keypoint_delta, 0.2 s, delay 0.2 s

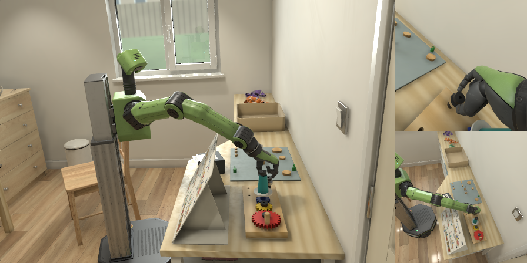R 248 643 1245, 1 100 3, 99 -1 12, 17, tips 8 26 124, 22 70 125, 6 45 69, -11 41 61. Base. Camera 737, -2 32 95, 100 6 0

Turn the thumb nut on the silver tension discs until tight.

R500500500516499502482500498t499518499i504482497m500500500r500500500 B500500500
